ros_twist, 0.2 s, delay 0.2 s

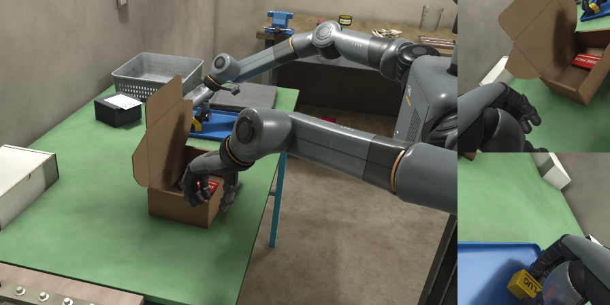R 720 -389 883, 11 -13 -98, 77 64 0, 19, tips 17 27 123, 25 62 124, 6 63 124, -14 63 121. L 516 259 1041, 1 0 -100, -88 47 -1, 31, tips 17 -23 123, 26 -70 124, 6 -70 125, -15 -70 121. Base. Camera 380 963 1548, 14 -86 -49, -98 -18 5

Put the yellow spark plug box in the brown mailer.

right_twist: {linear: {x: 0.001, y: 0.000, z: 0.090}, angular: {x: 0.00, y: 0.00, z: 0.00}}
right_gripper: {position: 0.004}
right_thumb: {thumb_x: 0.000, thumb_y: 0.000, thumb_z: 0.000}
right_index: {index_x: 0.000, index_y: 0.000, index_z: 0.000}
right_middle: {middle_x: 0.000, middle_y: 0.000, middle_z: 0.000}
right_ring: {ring_x: 0.000, ring_y: 0.000, ring_z: 0.000}
left_twist: {linear: {x: 0.000, y: 0.000, z: 0.000}, angular: {x: 0.00, y: 0.00, z: 0.00}}
left_gripper: {position: 0.031}
left_thumb: {thumb_x: 0.000, thumb_y: 0.000, thumb_z: 0.000}
left_index: {index_x: 0.000, index_y: 0.000, index_z: 0.000}
left_middle: {middle_x: 0.000, middle_y: 0.000, middle_z: 0.000}
left_ring: {ring_x: 0.000, ring_y: 0.000, ring_z: 0.000}
cmd_vel: {linear: {x: 0.000, y: 0.000}, angular: {z: 0.00}}
